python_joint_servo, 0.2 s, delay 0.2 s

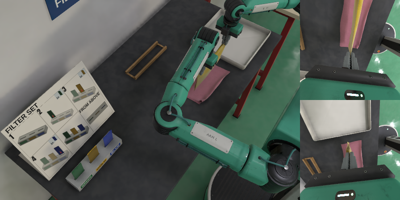R joints 104 55 -90 111 -78 98 -32, 528 -266 180, 0 -1 -100, -100 2 0, 3. L joints 98 12 -82 94 98 -99 -8, 529 -41 180, 0 0 -100, -100 1 0, 2. Torso joints 563. Base. Camera 185 799 1267, 33 -45 -83, -81 -59 0
right.servo_j([1.821, 0.958, -1.568, 1.943, -1.367, 1.710, -0.557])
right.gripper.move(0.003)
left.servo_j([1.706, 0.211, -1.430, 1.643, 1.711, -1.733, -0.132])
left.gripper.move(0.002)
torso.move(0.563)
base.move(0.000, 0.000, 0.000)

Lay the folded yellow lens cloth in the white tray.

right.servo_j([1.821, 0.960, -1.568, 1.942, -1.368, 1.711, -0.560])
right.gripper.move(0.005)
left.servo_j([1.705, 0.210, -1.430, 1.642, 1.711, -1.733, -0.132])
left.gripper.move(0.005)
base.move(-0.002, -0.084, 0.000)
